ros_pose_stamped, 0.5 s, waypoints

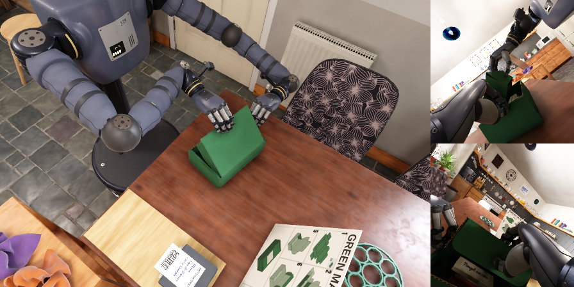R 524 26 908, 56 -10 -82, 81 -14 57, 33, tips 15 25 123, 21 72 125, 4 73 125, -13 71 122, -27 72 110. L 557 152 832, -10 -71 -70, 11 69 -72, 0, tips 15 -42 124, 21 -52 126, 3 -56 126, -13 -47 122, -27 -49 109. Base. Camera 775 -443 1612, -28 47 -84, 81 59 6
right_pose: {position: {x: 0.5240, y: 0.0263, z: 0.9081}, orientation: {x: 0.732, y: 0.613, z: 0.191, w: 0.229}}
right_gripper: {position: 0.0327}
right_thumb: {thumb_x: 0.0146, thumb_y: 0.0248, thumb_z: 0.1229}
right_index: {index_x: 0.0211, index_y: 0.0721, index_z: 0.1250}
right_middle: {middle_x: 0.0042, middle_y: 0.0730, middle_z: 0.1253}
right_ring: {ring_x: -0.0126, ring_y: 0.0713, ring_z: 0.1222}
right_little: {little_x: -0.0272, little_y: 0.0723, little_z: 0.1096}
left_pose: {position: {x: 0.5572, y: 0.1520, z: 0.8319}, orientation: {x: -0.072, y: -0.918, z: 0.389, w: 0.022}}
left_gripper: {position: 0.0000}
left_thumb: {thumb_x: 0.0146, thumb_y: -0.0420, thumb_z: 0.1237}
left_index: {index_x: 0.0208, index_y: -0.0517, index_z: 0.1260}
left_middle: {middle_x: 0.0034, middle_y: -0.0559, middle_z: 0.1260}
left_ring: {ring_x: -0.0127, ring_y: -0.0465, ring_z: 0.1220}
left_little: {little_x: -0.0271, little_y: -0.0492, little_z: 0.1091}
base: {forward: 0.0000, left: 0.0000, turn_left: 0.000}

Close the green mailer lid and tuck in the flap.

right_pose: {position: {x: 0.5102, y: 0.0295, z: 0.8776}, orientation: {x: 0.701, y: 0.587, z: 0.260, w: 0.309}}
right_gripper: {position: 0.0329}
right_thumb: {thumb_x: 0.0148, thumb_y: 0.0243, thumb_z: 0.1234}
right_index: {index_x: 0.0211, index_y: 0.0713, index_z: 0.1249}
right_middle: {middle_x: 0.0042, middle_y: 0.0729, middle_z: 0.1253}
right_ring: {ring_x: -0.0125, ring_y: 0.0711, ring_z: 0.1221}
right_little: {little_x: -0.0273, little_y: 0.0724, little_z: 0.1096}
left_pose: {position: {x: 0.5576, y: 0.1507, z: 0.8208}, orientation: {x: -0.068, y: -0.922, z: 0.381, w: 0.029}}
left_thumb: {thumb_x: 0.0154, thumb_y: -0.0458, thumb_z: 0.1225}
left_index: {index_x: 0.0210, index_y: -0.0461, index_z: 0.1242}
left_middle: {middle_x: 0.0040, middle_y: -0.0505, middle_z: 0.1249}
left_ring: {ring_x: -0.0127, ring_y: -0.0464, ring_z: 0.1220}
left_little: {little_x: -0.0272, little_y: -0.0491, little_z: 0.1091}
base: {forward: 0.0002, left: 0.0000, turn_left: 0.000}
